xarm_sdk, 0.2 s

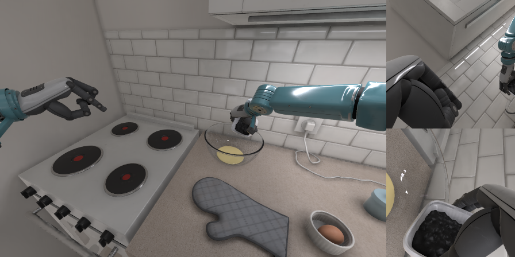R 720 -222 146, 37 -46 -81, 78 63 0, 89, tips 16 -6 124, 21 101 125, 4 96 125. L 517 240 311, 51 -58 -63, -33 54 -77, 0, tips 21 -44 80, 17 -48 125, 6 -43 75. Base. Head 0 31. Camera 162 0 466, 85 0 -52, 0 -100 0
right.set_servo_cartesian([719.9, -221.5, 146.3, 179.8, 36.3, 129.0])
right.set_gripper_position(787)
right.move_thumb(16.0, -5.7, 124.3)
right.move_index(21.2, 100.5, 125.0)
right.move_middle(4.4, 95.8, 125.4)
left.set_servo_cartesian([516.9, 239.9, 311.0, -129.2, 4.9, -142.7])
left.set_gripper_position(0)
left.move_thumb(21.0, -44.1, 80.4)
left.move_index(17.2, -47.8, 124.5)
left.move_middle(6.3, -43.4, 74.6)
base.move(0.0, 0.0, 0.0)
head.move(0.1, 31.4)

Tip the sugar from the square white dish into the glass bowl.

right.set_servo_cartesian([719.9, -216.9, 148.6, 179.7, 40.8, 131.4])
right.set_gripper_position(649)
right.move_thumb(16.5, 31.4, 125.1)
right.move_index(19.6, 78.0, 127.2)
right.move_middle(4.5, 77.2, 123.4)
left.set_servo_cartesian([516.7, 240.4, 310.9, -129.3, 4.9, -142.8])
left.move_thumb(21.5, -43.8, 81.1)
left.move_index(17.0, -47.6, 124.8)
left.move_middle(5.7, -43.8, 74.2)
base.move(-0.1, -0.2, 0.0)
